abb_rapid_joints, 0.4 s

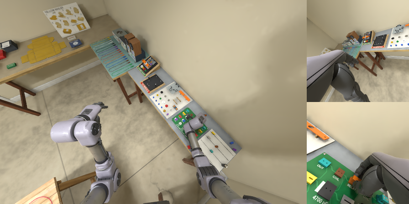R joints 1 6 68 -37 -51 80, 447 -417 35, 7 -5 -100, 51 -86 8, 6, tips 14 37 123, 21 58 125, 5 58 124, -12 43 55, -28 40 51. L joints 8 -1 139 2 -106 -9, 428 263 373, 7 6 -100, -99 15 -6, 96, tips 15 12 123, 26 -105 124, 5 -106 125, -16 -106 122, -40 -102 103. Torso joints 738. Base. Head -6 64. Camera 222 -7 930, 43 -4 -90, -10 -100 0
T_ROB_R: MoveAbsJ [1.2,6.4,67.5,-37.0,-51.2,80.4], vmax, fine, tool0;
T_ROB_R: g_MoveTo 5.6;
T_ROB_R: Set_thumb [14.1,37.3,122.8];
T_ROB_R: Set_index [21.4,57.9,125.4];
T_ROB_R: Set_middle [5.0,57.9,124.2];
T_ROB_R: Set_ring [-11.8,42.8,55.4];
T_ROB_R: Set_little [-27.7,40.1,51.1];
T_ROB_L: MoveAbsJ [7.8,-0.9,138.7,1.7,-106.2,-9.2], vmax, fine, tool0;
T_ROB_L: g_MoveTo 96.0;
T_ROB_L: Set_thumb [15.0,12.2,123.0];
T_ROB_L: Set_index [25.9,-105.4,124.4];
T_ROB_L: Set_middle [5.0,-106.2,125.3];
T_ROB_L: Set_ring [-16.1,-106.3,121.7];
T_ROB_L: Set_little [-39.7,-101.9,103.2];
Set_torso [738.2];
Set_base [0.0,0.0,0.0];
Set_head [-5.7,64.3];

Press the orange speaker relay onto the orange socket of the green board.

T_ROB_R: MoveAbsJ [1.4,6.4,67.0,-36.1,-51.4,79.7], vmax, fine, tool0;
T_ROB_R: g_MoveTo 0.0;
T_ROB_R: Set_thumb [23.3,84.1,90.0];
T_ROB_R: Set_index [19.4,29.5,110.9];
T_ROB_R: Set_middle [5.0,33.5,109.8];
T_ROB_R: Set_little [-27.6,40.2,51.1];
T_ROB_L: MoveAbsJ [7.9,-0.7,138.9,1.9,-106.6,-9.1], vmax, fine, tool0;
T_ROB_L: Set_thumb [15.0,11.9,123.1];
T_ROB_L: Set_little [-39.5,-102.2,103.5];
Set_torso [737.1];
Set_base [0.1,0.0,0.0];
